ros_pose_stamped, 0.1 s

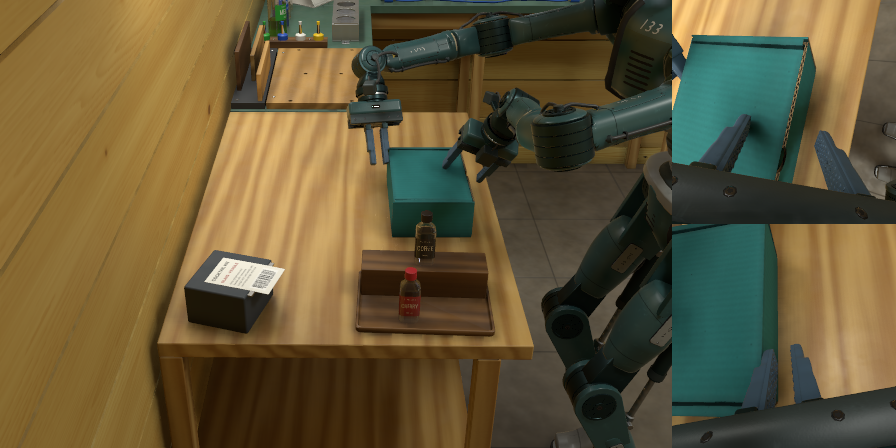R 591 -69 77, -11 61 -79, 98 17 0, 16. L 418 -19 78, 38 -42 -83, -91 -2 -41, 68. Base. Camera 651 1516 874, 2 -86 -52, -100 -2 -1
right_pose: {position: {x: 0.5912, y: -0.0692, z: 0.0768}, orientation: {x: -0.608, y: -0.724, z: -0.209, w: 0.250}}
right_gripper: {position: 0.0158}
left_pose: {position: {x: 0.4183, y: -0.0188, z: 0.0785}, orientation: {x: 0.651, y: -0.699, z: 0.295, w: 0.003}}
left_gripper: {position: 0.0683}
base: {forward: 0.0000, left: 0.0000, turn_left: 0.000}

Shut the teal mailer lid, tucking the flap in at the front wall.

right_pose: {position: {x: 0.5913, y: -0.0686, z: 0.0772}, orientation: {x: -0.608, y: -0.724, z: -0.209, w: 0.251}}
right_gripper: {position: 0.0160}
left_pose: {position: {x: 0.4184, y: -0.0187, z: 0.0806}, orientation: {x: 0.652, y: -0.700, z: 0.293, w: 0.004}}
left_gripper: {position: 0.0679}
base: {forward: 0.0000, left: 0.0001, turn_left: 0.000}
